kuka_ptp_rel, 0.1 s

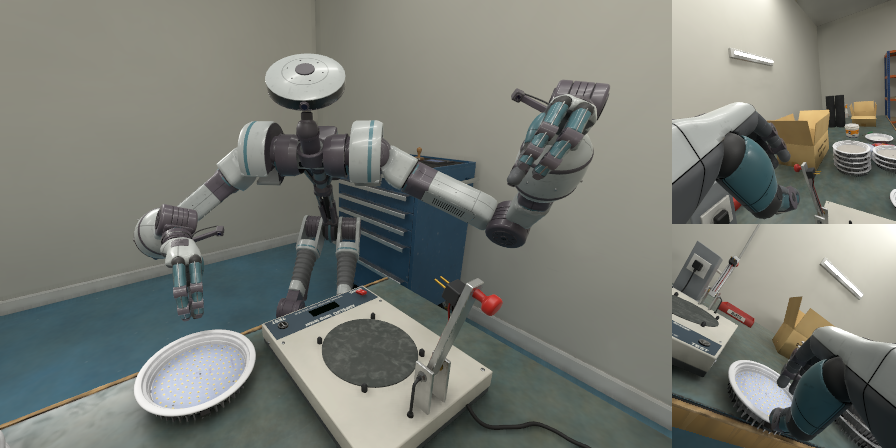R joints 61 48 -29 130 -143 49 -156, 703 -108 82, 45 31 -84, 70 47 54, 30, tips 22 33 153, 30 83 154, 6 83 154. L joints 53 62 29 113 90 -70 19, 656 480 375, 41 -53 -74, -87 1 -49, 38, tips 22 -28 154, 30 -87 154, 6 -88 155. Torso joints 278. Camera 1187 279 454, -93 -17 -33, -18 98 -1

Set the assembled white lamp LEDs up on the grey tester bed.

R: PTP_REL {A1 -0.32, A2 -0.04, A3 -0.11, A4 -0.26, A5 -0.24, A6 -0.45, A7 -0.15}
R: GRIP(30.8)
L: GRIP(38.2)
